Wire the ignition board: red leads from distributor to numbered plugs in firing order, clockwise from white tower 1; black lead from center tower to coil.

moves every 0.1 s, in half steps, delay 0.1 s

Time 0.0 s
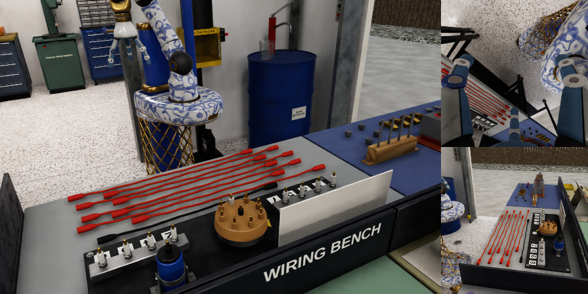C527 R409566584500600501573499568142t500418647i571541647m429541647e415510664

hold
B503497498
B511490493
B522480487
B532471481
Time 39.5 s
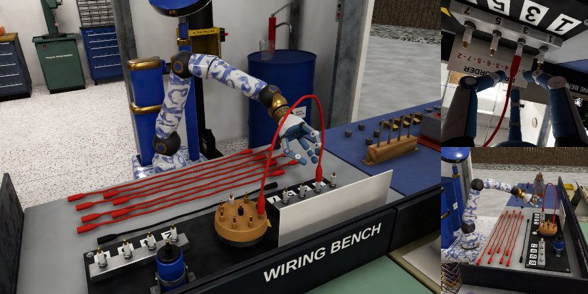C527 R561615462536550421593478529036t500474646i522513646m478513646e468563545

R489492515532518489500
R488494514532518489500m499500500
R488496514532518489500
R488496514530518489500
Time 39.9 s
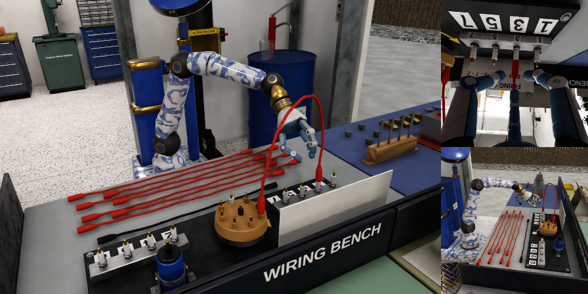C527 R559614465531564430593466509037t500473646i523513646m477513646e467563544

R488496514530516489500
R488498512530516489500
R486500513532518489500
R486500513533518490500
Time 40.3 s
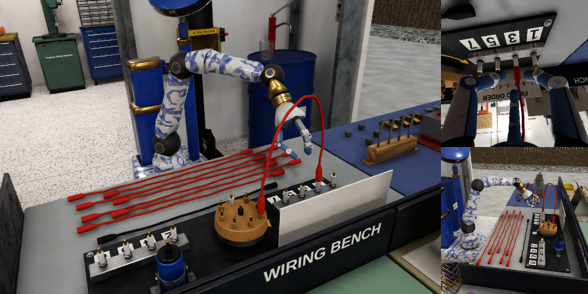C527 R556614468529576442590458489037t500473646i523513646m477513646e466563543

R486502513531518491500
R486502513530518489500
R486502513532518489500
R487502510532516489500
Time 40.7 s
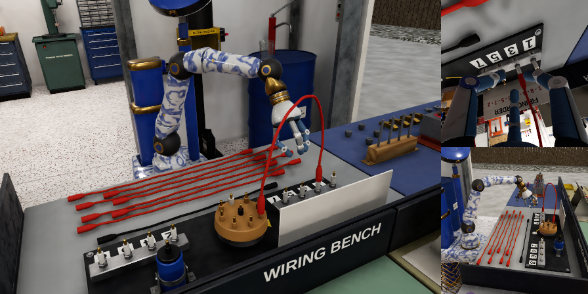C527 R553614472528586457584456468037t500473646i523513646m477513646e466563541

R487504510530516489500
R486504513530518489500
R486504513532518489500
R485504511532518489500
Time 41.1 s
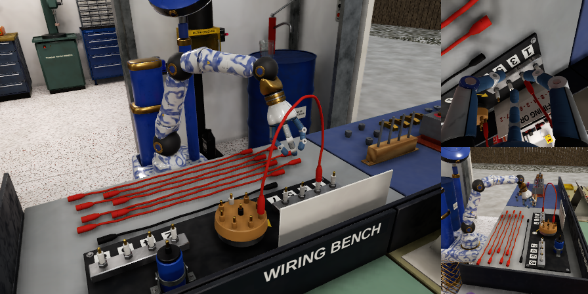C527 R551615475531591473575459448037t500473646i523513646m477513646e465563539

R485506511530518489500
R485506511530516489500
R485506511532516489500
R485506511532518489500
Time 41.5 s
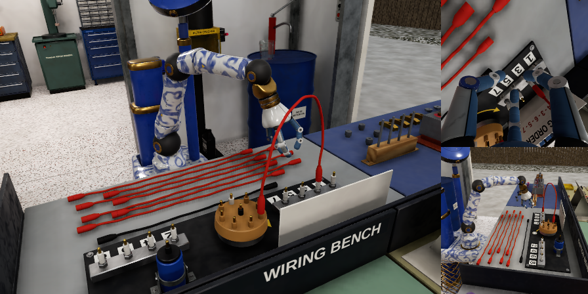C527 R548616478537592489564467430037t500473646i523513646m477513646e463563537

R485506511532518489500
R485506511530518489500
R483506512530516489500
R486506513530516489500
